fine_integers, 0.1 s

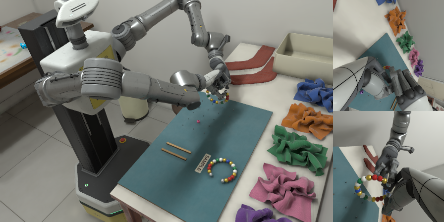R 649 134 120, 60 26 -75, 6 93 37, 9, tips 17 33 122, 18 69 124, 7 47 72, -11 44 64. L 604 138 138, 1 -100 -7, -58 -6 81, 1, tips 17 -38 134, 17 -63 135, 7 -49 68, -11 -47 60. Camera 888 -717 786, -41 64 -65, 89 45 -11
64914,13362,12044,2273,24641,4425,870,1680,3300,12205,1794,6886,12392,681,4693,7162,-1064,4445,6412,60372,13831,13789,15843,-5026,4782,136,1658,-3844,13390,1728,-6286,13534,709,-4913,6754,-1115,-4690,6039

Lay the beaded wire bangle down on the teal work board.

65061,13134,12035,1395,24740,4083,911,1647,3310,12204,1757,6888,12384,681,4693,7862,-1064,4345,7012,60401,13760,13814,15840,-5040,4782,0,2365,-5385,12882,1994,-4632,12841,703,-4920,6754,-1114,-4698,6041
